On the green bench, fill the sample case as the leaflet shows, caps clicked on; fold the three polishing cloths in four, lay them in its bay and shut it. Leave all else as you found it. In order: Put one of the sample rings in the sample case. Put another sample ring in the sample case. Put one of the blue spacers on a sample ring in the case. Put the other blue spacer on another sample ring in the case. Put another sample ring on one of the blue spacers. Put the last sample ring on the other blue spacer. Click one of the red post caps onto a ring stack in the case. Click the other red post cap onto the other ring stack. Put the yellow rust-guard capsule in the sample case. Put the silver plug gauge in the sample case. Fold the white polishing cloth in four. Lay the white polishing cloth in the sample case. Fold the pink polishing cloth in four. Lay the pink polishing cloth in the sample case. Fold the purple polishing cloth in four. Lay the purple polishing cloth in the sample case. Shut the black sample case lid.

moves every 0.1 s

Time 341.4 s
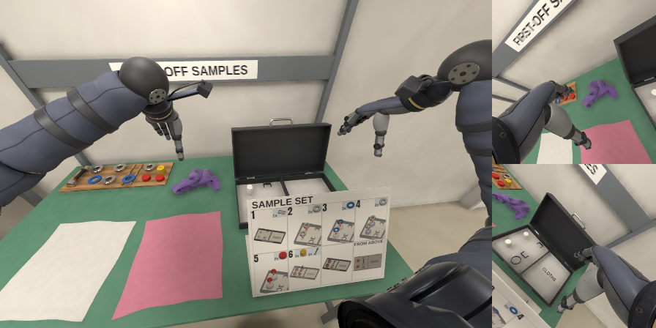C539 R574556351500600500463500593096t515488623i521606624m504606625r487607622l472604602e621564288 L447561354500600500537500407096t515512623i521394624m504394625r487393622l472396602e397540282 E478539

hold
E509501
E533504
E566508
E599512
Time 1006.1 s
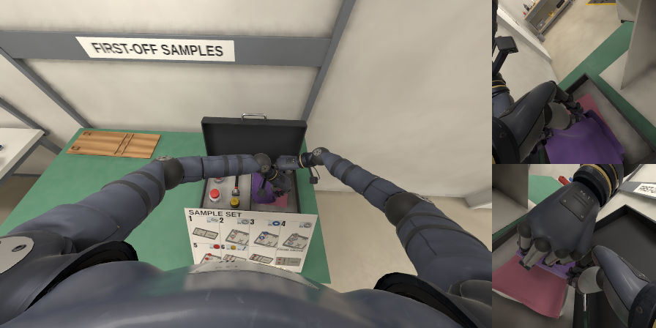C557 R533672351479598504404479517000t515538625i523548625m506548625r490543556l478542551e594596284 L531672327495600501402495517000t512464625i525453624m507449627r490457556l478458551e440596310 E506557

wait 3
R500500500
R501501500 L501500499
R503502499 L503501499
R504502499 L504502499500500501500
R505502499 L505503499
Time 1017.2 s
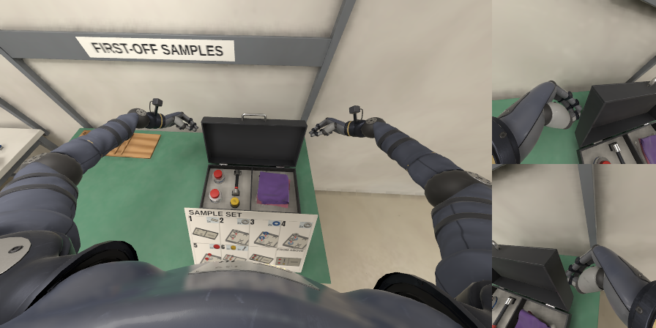C557 R571636385425566495505514599000t515541624i524550625m506549625r490541560l478541555e606577288 L435636391574566487496486401000t516457623i524447625m506451625r490459561l478459555e387578299 E506557

R495499498 L506498497
R495499499 L505499497
R496499499 L505499498m500499500
R495499498 L505499498
R495499498 L505498498
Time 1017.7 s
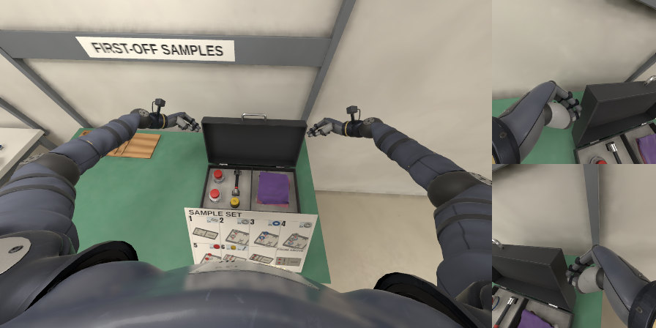C557 R568636384425566495505514599000t515541624i524550625m506549625r490541560l478541555e608577287 L438635390574566487495486401000t516457623i524447625m505451624r490459561l478459555e386577298 E506557

R496499499 L505498497
R496499499 L505499497
R496499499 L503499498
L502499499
R499499500
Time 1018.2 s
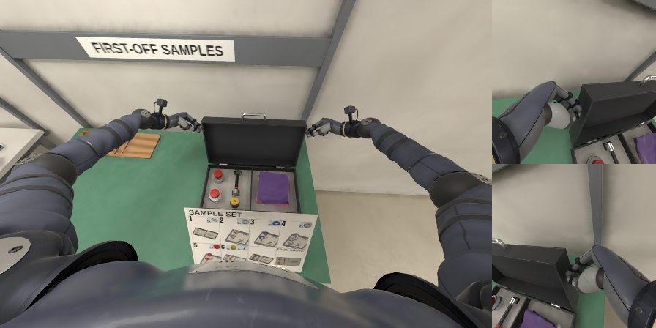C557 R566635384425566495505514599000t515541624i524550625m506549625r490541560l478541555e608577287 L440635389574566487496486401000t516457623i524447625m505451624r490459561l478459555e385577297 E506557

L501500500
hold
hold
hold
R498500499 L501500499m500500501
R496500500 L503500499m500500501
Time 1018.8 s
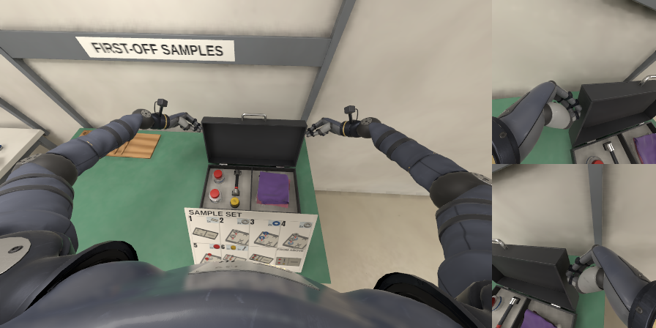C557 R566635384425566495505514599000t515541624i524550625m506549625r490541560l478541555e608576287 L441635389574566487495486401000t516457623i524447625m505451625r490459561l478459555e385577297 E506557

R496500500 L504500500m501500500
R495500500 L505499500
R494500500 L505500500
L505500499
R494500499
hold
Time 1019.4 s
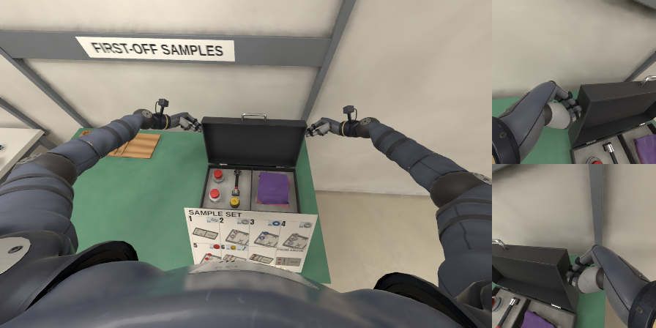C557 R565635384426567495506514599000t515541624i523549625m506549625r490541560l478541555e608576287 L441635389574567488496486401000t516457623i523449625m506451625r490459561l478459555e385577297 E506557

Rt500503499
hold
Lm499500500
Lt499499499i501499500
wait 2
Rt500503499 L506499498
R493499496 L506498496
R493498493i501501500 L505497493
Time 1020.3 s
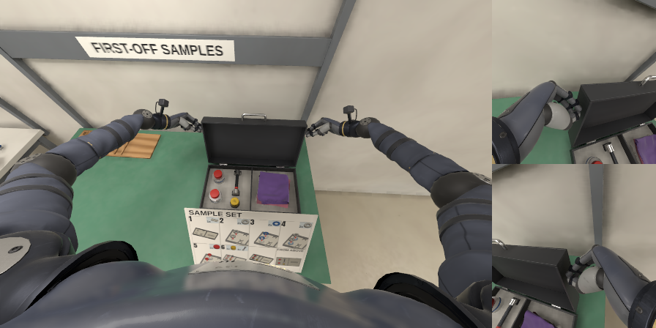C557 R565635383426567495506514599000t514540624i523549625m506549625r490541560l478541555e609576286 L441635389574567488496486401000t516457622i523448624m505451624r490459561l478459555e385576297 E506557

R493497489 L505496489
R493496486 L505495486m501500500
R492495484 L505495484t499499500
R492496483 L505495483
R492496483i500499500 L505495482i500500501
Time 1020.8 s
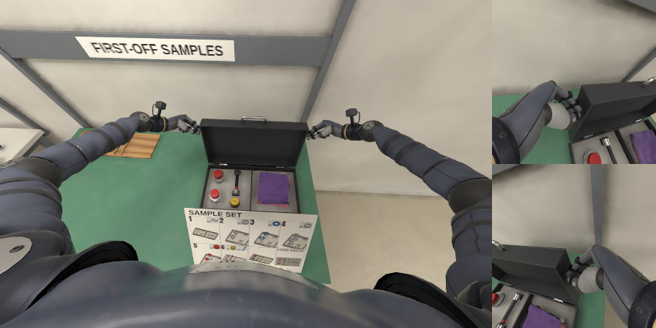C557 R565633377426567496506514599000t515541624i524549624m506549625r490541560l478541555e614574281 L441633383573567488496486401000t516458623i523448624m506451625r490459561l478459555e379574292 E506557

R492496483 L505496482
R492497482 L505497482
R492497482 L505497482
R492498482 L505498482
R492499482 L505499482
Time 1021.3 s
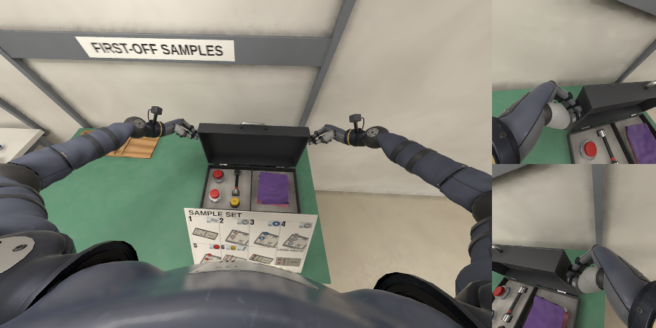C557 R565632370426567496506513599000t515541624i523549625m506549625r490541560l478541555e619572274 L441632376573567488496486401000t515458623i523449625m506451625r490459561l478459555e374571287 E506557

R492499482 L505499482
R492499482 L505499481t499499499
R492500482 L505500482i501499500
R492501482 L505501482
R492501482 L505501482
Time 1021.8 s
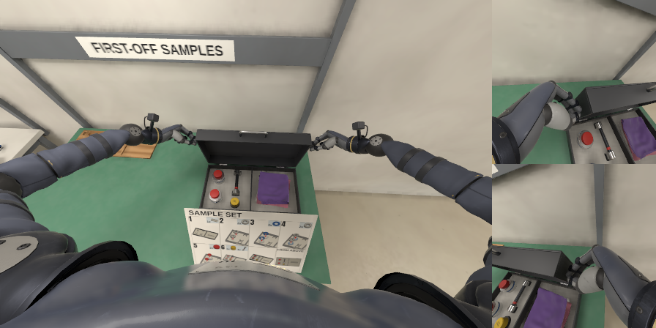C557 R564632361426567496506513599000t514541624i523549625m506549625r490541560l478541555e623570268 L440632367573567488497486401000t515458623i523449624m506451624r490459561l478459555e370569281 E506557

R492501482 L504501482
R492502482 L504502482
R493502483 L504502482
R493503483 L504503482
R492503482 L504504482
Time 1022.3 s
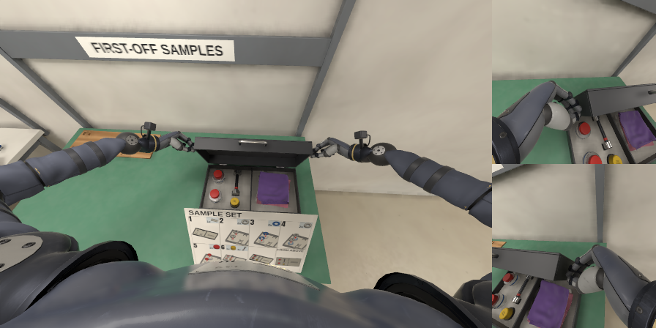C557 R564634353426567495506513599000t514541624i523548625m506549625r490541560l478541555e626569262 L440634359574567488496486401000t515458623i523449624m506451624r490459561l478459555e367567276 E506557

R493504482 L504504482
R493504483 L504504482
R493505483 L504505483
R493505484 L504506483
R493505485 L504505485
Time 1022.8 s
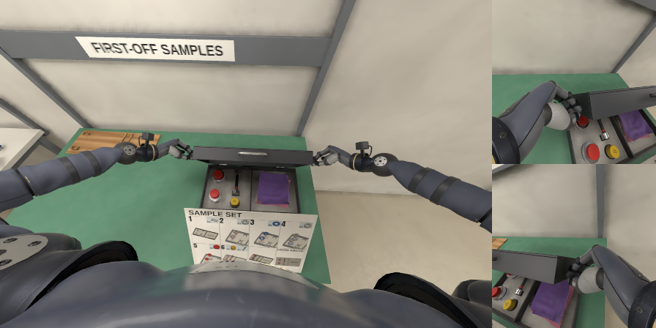C557 R563637345426567495506513599000t514541624i523549625m506549625r490541560l478541555e628568257 L439636351574567488496486401000t516458623i523449624m506451624r490459561l478459555e365566272 E506557

R493504487 L504504487
R493503490 L504503490m499499501
R494503493 L505503492
R494501495 L505501494m500499500
hold
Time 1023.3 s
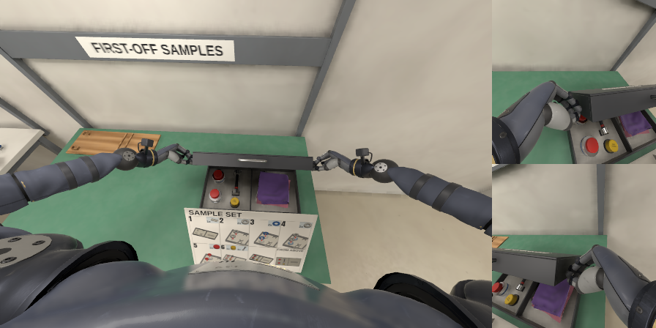C557 R563638342426567495506514599000t514540624i523548625m506549625r490541560l478541555e629568255 L439638347574567488496486401000t515458622i523449624m505451625r490459561l478459555e364565270 E506557

L505500497
hold
hold
R494501496 L505501495m500501500
R494502493 L504502493
R494504490 L504504490
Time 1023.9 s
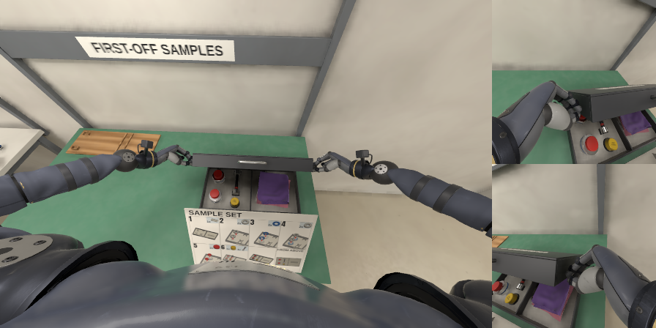C557 R563639340426567495506513599000t514540624i523548624m506549625r490541560l478541555e629568254 L439639346574567488496486401000t515458622i523449624m506451625r490459561l478459555e364565269 E506557

R493505488 L504506487
R493507486 L504508486
R493509485 L504509484
R493510484 L504510483
R494511484i500501500 L504511483
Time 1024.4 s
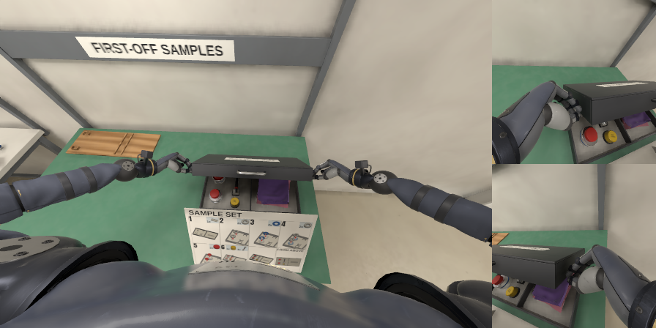C557 R563644334426567495506513599000t514540624i523548624m506549625r490541560l478541555e629569251 L439643339574567488496486401000t515458623i523449624m506451625r490459561l478459555e363566266 E506557

R493512484 L504512483
R493512484 L504513484
R494513485 L504514484
R494514486 L504514485
R494514486 L504515485
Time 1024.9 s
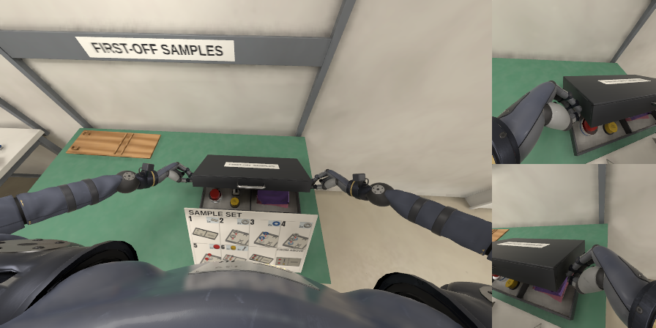C557 R562651327426567495506513599000t514540624i523549624m506549625r490541560l478541555e629573247 L439650333574567488496486401000t515458623i523449624m506451625r490459561l478459555e363569262 E506557

R494515487 L504515486
R494515488 L504516486t499498500i500499500
R494515488 L504516487
R494515489 L504515488
R494515490 L504515489
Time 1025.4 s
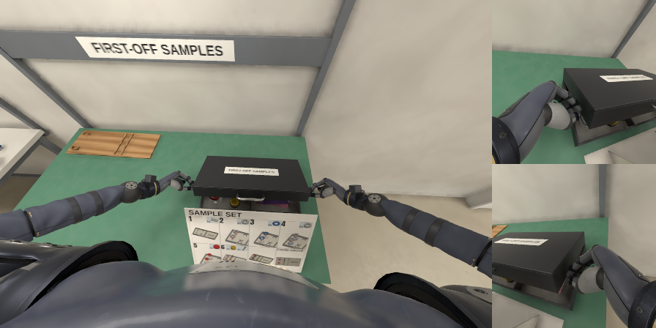C557 R562659322426567495506513599000t514540624i523549624m506549625r490541560l478541555e627578243 L438658327574567488496486401000t515458623i523449624m506451625r490459561l478459555e365576257 E506557

R494514491 L504515490i500500501
R494513492 L504514491
R494513493 L504513492
R494512494 L504513493
R494511494 L505512493
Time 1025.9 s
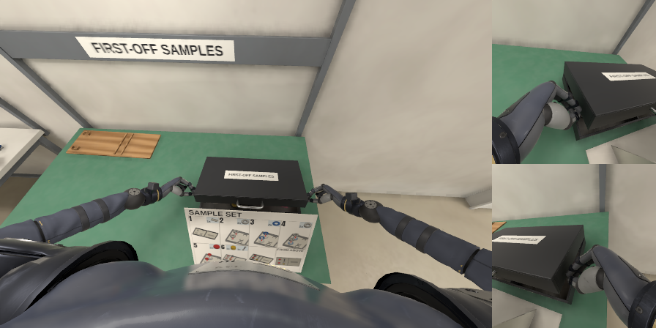C557 R562666319426567495506514599000t514540624i523549624m506549625r490541560l478541555e625584240 L438665324574567488496486401000t515459623i523450624m506451625r490459561l478459555e367582254 E506557

R494510495 L505511494
R494510495 L505511494
R494509495 L504510494
R494509496 L505509495
R494508496 L505509495i501499500
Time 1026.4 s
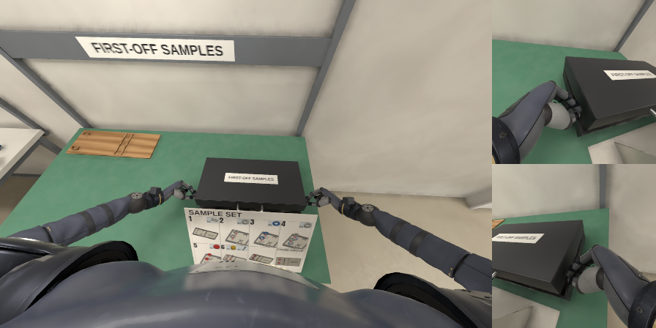C557 R562671317426567495506513599000t514540624i523549624m506549625r490541560l478541555e622588238 L438670323574567488496486401000t515459623i523450625m506451625r490459561l478459555e369586251 E506557

R494507497 L505508496
R494506497 L505507496
R494505497 L505506496
R494505497t500502499 L505505496
R494505497 L505505496
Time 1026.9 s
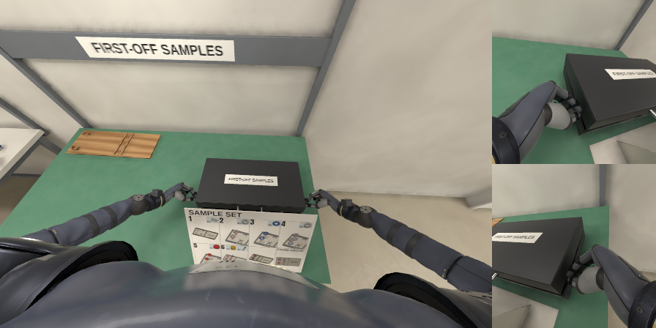C557 R562674317426567495506513599000t514540624i523549624m506549625r490541560l478541555e621591237 L438674322574567488496486401000t515459623i523450624m506451625r490459561l478459555e371589250 E506557

R494504497 L505504496
R494504497t500503499 L505504497
R494504497 L505504497
R494504498 L505504497
R494503498 L505503497
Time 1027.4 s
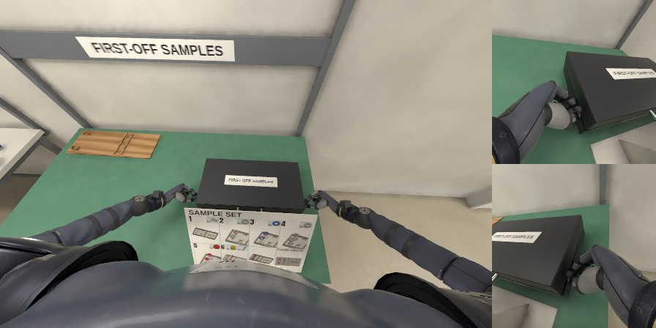C557 R562676317426567495506514599000t514540623i523548624m506549625r490541560l478541555e619592237 L438676322574567488496486401000t515458623i523450624m506451625r490459561l478459555e372591250 E506557

R494503498 L505503497
R494503498 L505503497
R494503497 L505503497
R494503497i501501501 L505503497
R494503498 L505503497
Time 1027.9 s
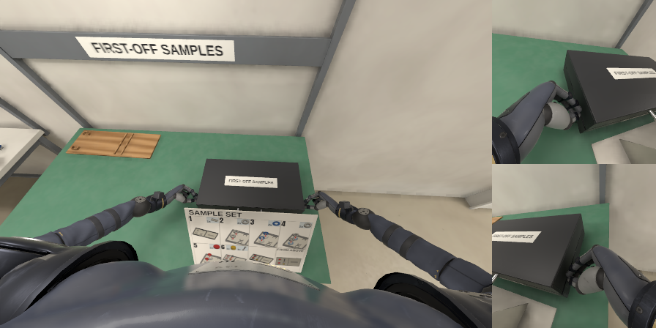C557 R562677316426567495506513599000t514540623i523548624m506549625r490541560l478541555e619594236 L438677322574567488496486401000t515458623i523450624m506451625r490459561l478459555e373592249 E506557

R493503498 L505503497
hold
hold
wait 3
R498500497t500498501i502506502m501504501r500500501 L501500497t499503501i501494502m501496501
R502499497t499477503i504525505m501522504r500500502l501499502 L496500498t499524504i504475505m501478505r500500502l501501502
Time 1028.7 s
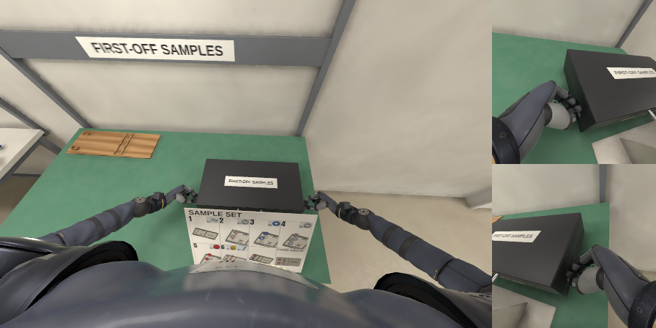C557 R562678316425566495505514599000t514539624i524550625m506551625r490541561l478541555e618594236 L438678321574566487496486401000t515459624i523447625m506449625r490459561l478459555e373593249 E506557

R506499498t498455501i504546502m501543503r500501503l501498503 L492500499t498544502i502455503m501458504l501501504
R509499500t500455499i502550499m500550499r500501504l500499504 L490499500t500550498i500454499m500450499
R510500500t501468497i498539495r500500502l500499503 L489500500i498467495r500500502l500501503
R512498500t502484497i497519496m499519497r500500502 L488498501i498485496m499481496r500500502
R516489498499499498500i497507498r500499501 L485489501500501502500r500500502
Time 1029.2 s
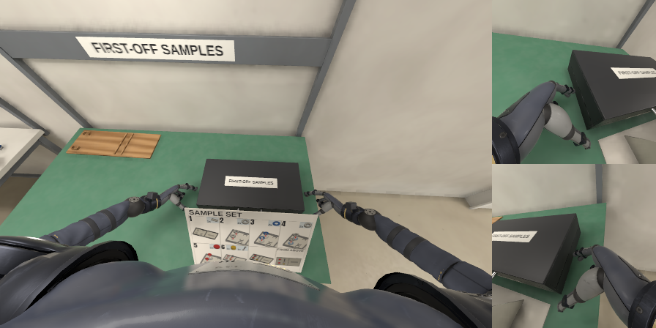C557 R568677315426567494505514599096t514489623i525607624m506605626r490541565l478539559e619594234 L432677321574566487495486401096t514512623i524396625m506395626r490459564l478461559e373592247 E506557

R519480498499499495500i499500500 L481480501500501505500r500500502
R520474498500499494500r500499501 L480475501501501506500t501500500
R519474497500499495500 L481474500501501506500r500501501
R518472498499499495500 L483473500500501505500
R515471497499499495500 L484472501500501505500
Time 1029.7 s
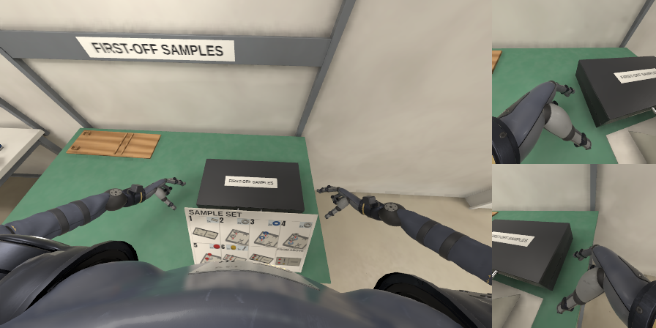C557 R578663314433574492505515599096t515487623i524604625m506606626r490540566l478539559e628578234 L422663322566574486495486401096t515512623i524396625m506394626r490460566l478461560e364576249 E506557

R514471497500499494500 L486471500500501506500
R513471497500499494500 L487471500500501506500
R513470497499499495500 L487471499500501506500
R511471497499499495500 L488471498500501505500
R508478498500499496500 L493477498500502504500
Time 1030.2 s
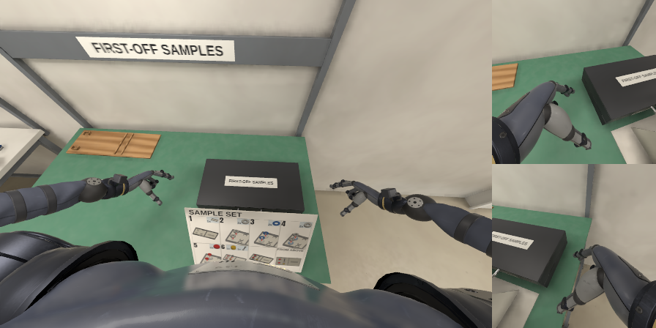C557 R585648313441581491505514599096t515487623i524604625m506606626r490540566l478539559e634559234 L414648321557581486495486401096t515513623i524396625m506394626r490460566l478461560e359552255 E506557

R505484499500499497500 L497485499
R503488499499499498500 L496488500500501502500
R503488499500499498500 L496488499500500502500
R503488498500500498500 L495488498500500502500
R504484498500500497500 L495484497500500503500
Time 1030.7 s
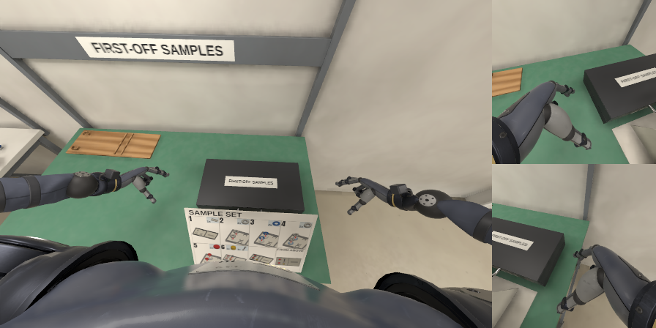C557 R587641312445583490504515599096t515487623i524604625m506606626r490540566l478539559e635552232 L412641321553583485495486401096t515513623i524396625m506394626r490460566l478461560e359540258 E506557

R504481498500499497500 L495481497500501503500
R504482498500499497500 L497482498500501503500
R503486499 L498486499
R501492500499500499500 L499492499500500501500
R500497500
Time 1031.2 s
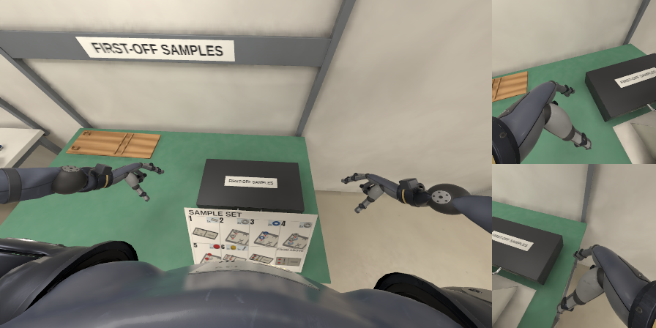C557 R589634311449585489504515599096t515487623i524604625m506606626r490540566l478539559e635545230 L411634320550585485495486401096t515513623i524396625m506394626r490460566l478461560e360530257 E506557

hold
hold
hold
hold
L500500500
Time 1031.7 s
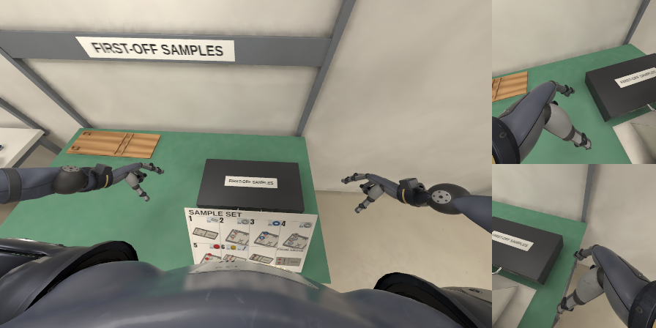C557 R589634311449585489504515599096t515487623i524604625m506606626r490540566l478539559e635545230 L411634320550585485494486401096t515513623i524396625m506394626r490460566l478461560e360530257 E506557

hold
hold
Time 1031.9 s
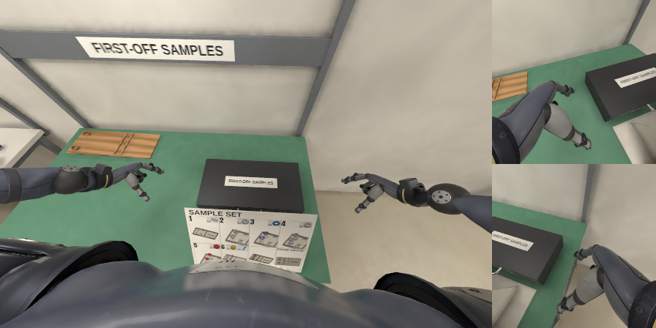C557 R589634311449585489504515599096t515487623i524604625m506606626r490540566l478539559e635545230 L411634320550585485494486401096t515513623i524396625m506394626r490460566l478461560e360530257 E506557

hold
hold
hold
hold
hold
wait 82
done
